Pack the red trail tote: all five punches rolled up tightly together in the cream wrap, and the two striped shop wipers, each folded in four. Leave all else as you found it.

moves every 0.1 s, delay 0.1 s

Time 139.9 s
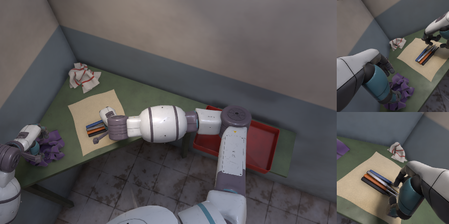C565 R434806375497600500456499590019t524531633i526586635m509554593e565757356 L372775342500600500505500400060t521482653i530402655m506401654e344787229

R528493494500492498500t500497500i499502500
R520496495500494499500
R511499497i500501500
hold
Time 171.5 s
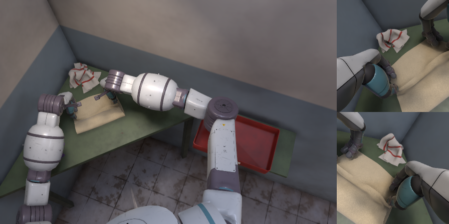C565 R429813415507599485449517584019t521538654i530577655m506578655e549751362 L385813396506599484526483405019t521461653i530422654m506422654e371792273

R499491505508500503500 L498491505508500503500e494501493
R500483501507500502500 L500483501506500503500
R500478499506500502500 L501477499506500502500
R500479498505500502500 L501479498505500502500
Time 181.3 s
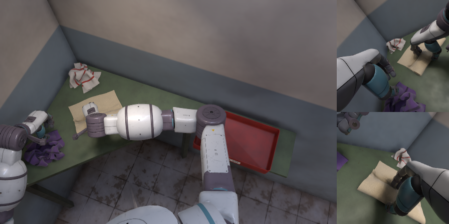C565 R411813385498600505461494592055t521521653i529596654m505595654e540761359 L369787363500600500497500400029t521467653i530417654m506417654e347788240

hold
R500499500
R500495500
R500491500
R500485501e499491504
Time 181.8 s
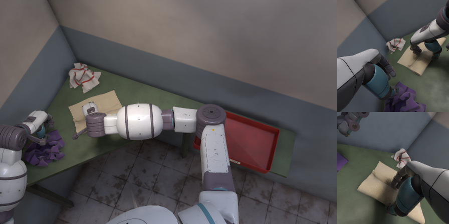C565 R411812384497600505461494592058t521519653i530596654m505597654e540760360 L369787363500600500497500400029t521467653i530417654m506417654e347788240

R499481501e499489505
R499482501e498490504
R500488501t501501500
R504493507m501499500
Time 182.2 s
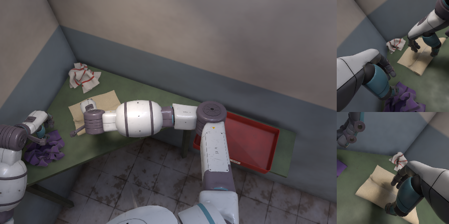C565 R410805385498600505461494592058t521519653i530596654m505597654e540757361 L369787363500600500497500400029t521467653i530417654m506417654e347788240

R509497513499498499500t500502500i500499500
R515500521499496499500t500502500
R519500527498496500500t500508500i500495500m500498500
R522501530498496499500t500502500i500498500m500497500e523490501
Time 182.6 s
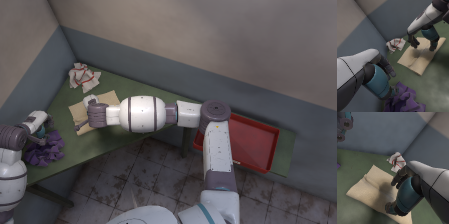C565 R415804391499600505457495590055t521521653i529596654m506596654e543755362 L369788363500600500497500400029t521467653i530417654m506417654e347788239

R521500530498495499500t500504500i500496500m500495500e521489501
R521500530498495499500i500496500m500495500e520490500
R521500529498496500500i500498500m499500500e518492499
R517500524499496500500t501511498i500494499m500497499
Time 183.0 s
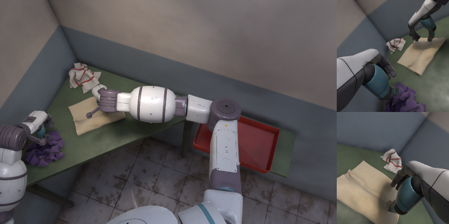C565 R423804403500600501451499587044t522526653i529590654m506591654e552751362 L369787363500600500497500400029t521467653i530417654m506417654e347788239

R513500517499497500500t500501500i500499500m500498500
R506500509t500502500i500498500m500498500
Rt500509498i500493499m500496499
R500500500t500499500i500501500m500501500
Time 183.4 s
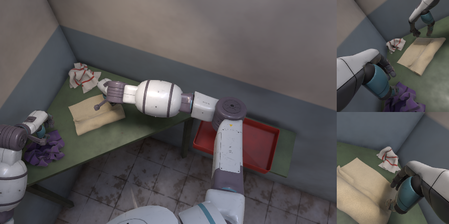C565 R428804410500600500448500586038t522530652i529587654m506589654e556749362 L369788363500600500497500400029t521467653i530417654m506417654e347788239

Rt499495501i500503501m500500501
hold
Rt500497501
R499501501i500499500 L501502504
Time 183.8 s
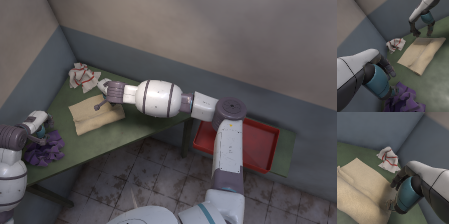C565 R428804410500600500448500586040t521528653i529589655m506588655e556749362 L369787363500600500497500400029t521467653i530417654m506417654e347788239

R499502502500499500500 L504504511500498500500
R498503504t500502500m500499500 L508508520500496500500
R498505507500498500500t500501500 L512511529500495500500
R496506508t500502500i500499500 L514513534500494500500t501501500
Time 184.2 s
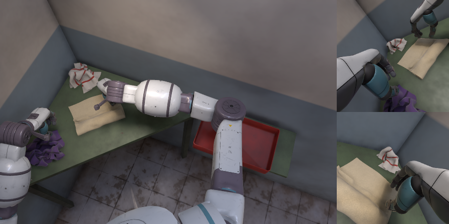C565 R427805411500600500448500585039t521529653i529588655m506588655e556749362 L371790368500600500501500400029t521467653i530417654m506417654e349789243

R496506508500498500500t500505499i500496499m500498499 L515513536500494500500
R496506507500498500500t500501500i500499500m500499500 L515514535501494500500t500501500
R497506507500498500500t500503500i500498500m500498500 L514516534501495501500
R497506507500498500500t500499500i500500501m500499500 L514518532501495501500
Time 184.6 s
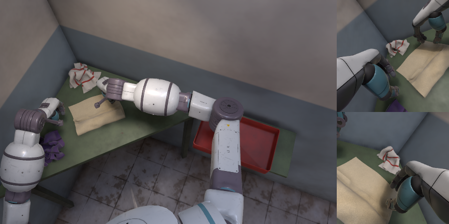C565 R426807414500600500445500583034t521531653i529586654m506586654e554750362 L377796383501600499509499400030t521467653i530417654m506417654e357790255

R497505508501498500500t500502500i500499500 L514521531501496501500
R496506508501498500500t500506499i500496499m500498499 L514524530501496500500
R496506508500498500500t499500500i500498500m500500501 L513525529501497500500
R496505507500498500500t500502500i500497500m500499500 L512522526501497501500
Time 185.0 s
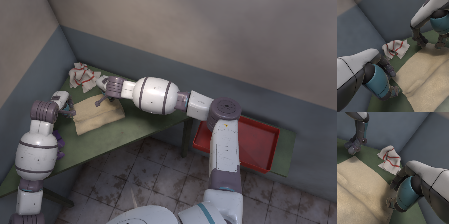C565 R424810417500600500443500582028t522535653i529583654m506584654e552751362 L383805396501600499515499401030t521468653i530417654m506417654e365792265

R498504505t500498500i500501500m500501500 L509517520
R499503503t500498500m500499500 L506512513501498500500
R500503501 L502507505501499500500
R499505500 L501506501
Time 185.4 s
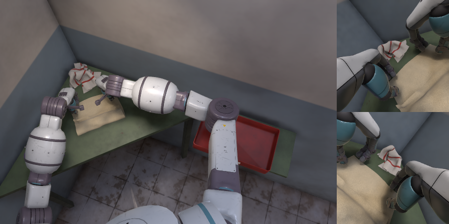C565 R423811419500600500441500581031t521533653i529583654m506584654e550752362 L386812403500600499518499402030t521468653i530417654m506417654e371793271

R500507500 L500507499
R500508500e500500500 L500509500
R501509500 L500509500
R501508500 L500508500
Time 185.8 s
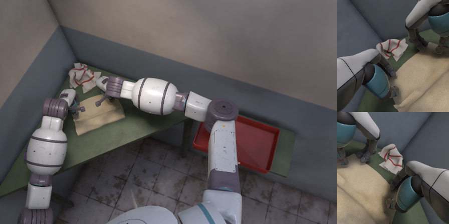C565 R423814419500600500441500581031t521532653i529583654m506584655e550752362 L386814403500600500518500402030t521468653i530417654m506417654e372794270

R500506500 L500507500
R499503500
Rt500500501 L500501500
hold
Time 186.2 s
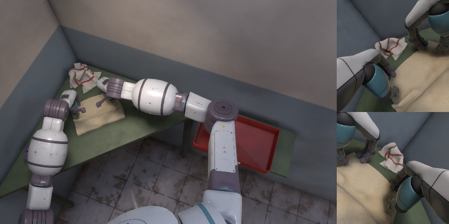C565 R423816419500600500441500581031t521532653i529583654m506584654e549753362 L386816403500600500518500402030t521468653i530417654m506417654e372795269

hold
Rt501500500
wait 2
L500502501i500499500
Li500499501
hold
R500503500
Rt501499500
hold
R500503500501499501500 L500502500501500501500i500498500
R500502499502499501500t501501500m500498500 L500502500502500501500t500499500i500501500m500502500
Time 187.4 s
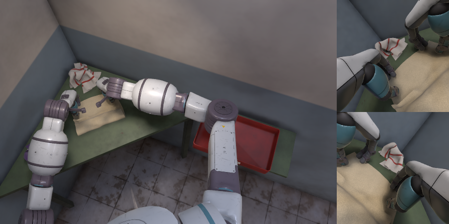C565 R423816419500600500441500581031t521532653i529583654m506584654e549753362 L386816403500600500518500402030t521468653i530417655m506417654e372795269

R501502498502500501500t501501500i500501500m500499500 L500502499t500497500i500503500m500501500
R501502498t501509498i500496499m500497499 L500502498t501491498i500508498m500503499
R502503498t502517496i500490498m500495498 L500502497t502483496i500512497m500505498
R502502498t502521494i500486497m500493498 L500502497t502478494i500514496m500507498
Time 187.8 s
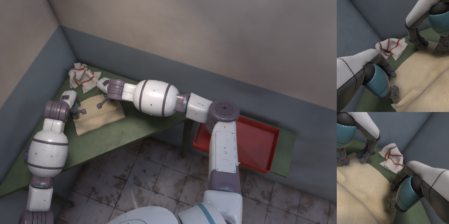C565 R423816419499600502441498581027t522535652i529583654m506582654e551753361 L386816403499600502518502402024t521464653i530421654m506418654e372796268

R502501498t501516495i500489497m500494498 L500501498m500506498
R501500497t501509497i500493498m500495499 L501500498t500493498m500504499
R501500497t500505499i500496499m500496499 L501500497t498514505i500493503m500498502
R502500497t498484506i500509504m500504503 L501500496t499510505i500496503m500500503
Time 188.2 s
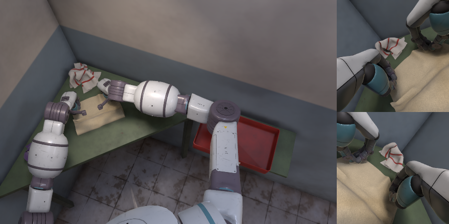C565 R424816418499600502441498581000t523554647i529570651m506574652e552754361 L386817402499600502518502402000t523447648i530432651m506426652e372796267

R502500498t498487506i500505503m500502503 L500500497t499506503m500501502
R502500497t499493504i500502502m500499502 L500501497t500499502i500502501m500504501
R502501497t500502501i500497500m500496500 L500502497t500497501i500504500m500505500
R502502498t500503501i500496500m500495500 L500502497t500497501i500505500m500505500
